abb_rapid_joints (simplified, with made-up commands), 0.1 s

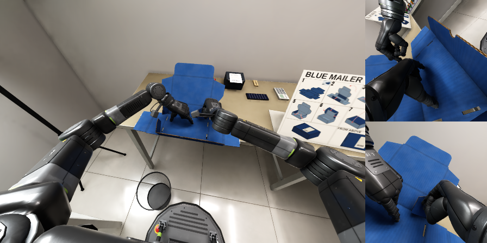R joints 68 27 -76 103 10 -63 83, 590 -6 861, 39 27 -88, 91 3 42, 0, tips 21 45 81, 17 46 124, 6 43 75, -10 41 66, -22 39 60. L joints 66 33 -59 83 88 -69 -55, 544 101 813, 14 -1 -99, 0 100 -1, 71, tips 15 12 123, 15 -104 124, 6 -44 75, -10 -40 66, -21 -39 59. Torso joints 227. Base. Head 10 43. Camera 123 14 1311, 64 13 -76, 17 -98 -2
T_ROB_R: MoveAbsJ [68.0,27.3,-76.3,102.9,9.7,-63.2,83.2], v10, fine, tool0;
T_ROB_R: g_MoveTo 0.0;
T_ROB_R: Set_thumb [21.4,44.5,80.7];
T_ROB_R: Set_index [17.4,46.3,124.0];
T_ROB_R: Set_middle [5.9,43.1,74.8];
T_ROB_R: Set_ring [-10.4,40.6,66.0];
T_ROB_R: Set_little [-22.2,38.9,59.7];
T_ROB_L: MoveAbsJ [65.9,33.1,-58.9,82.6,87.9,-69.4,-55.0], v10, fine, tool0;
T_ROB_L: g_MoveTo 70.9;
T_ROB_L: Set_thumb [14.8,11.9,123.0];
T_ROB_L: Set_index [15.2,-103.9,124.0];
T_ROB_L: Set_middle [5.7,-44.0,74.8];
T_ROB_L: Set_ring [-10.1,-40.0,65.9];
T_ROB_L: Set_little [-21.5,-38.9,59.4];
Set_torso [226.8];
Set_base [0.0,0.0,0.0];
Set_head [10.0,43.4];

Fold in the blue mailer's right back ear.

T_ROB_R: MoveAbsJ [66.9,25.3,-77.8,100.3,3.5,-62.3,86.4], v200, fine, tool0;
T_ROB_R: Set_thumb [21.4,44.6,80.7];
T_ROB_R: Set_index [16.9,46.7,124.1];
T_ROB_R: Set_middle [5.9,43.0,74.7];
T_ROB_R: Set_ring [-10.3,40.6,66.3];
T_ROB_R: Set_little [-22.1,38.9,59.6];
T_ROB_L: MoveAbsJ [65.3,33.0,-59.3,81.8,87.7,-69.2,-55.7], v80, fine, tool0;
T_ROB_L: g_MoveTo 55.7;
T_ROB_L: Set_thumb [15.9,2.5,125.5];
T_ROB_L: Set_index [16.4,-92.0,126.9];
T_ROB_L: Set_middle [5.7,-44.0,74.7];
T_ROB_L: Set_ring [-10.0,-39.7,66.5];
T_ROB_L: Set_little [-21.2,-39.0,59.4];
Set_base [0.0,0.1,0.0];
Set_head [10.1,43.4];
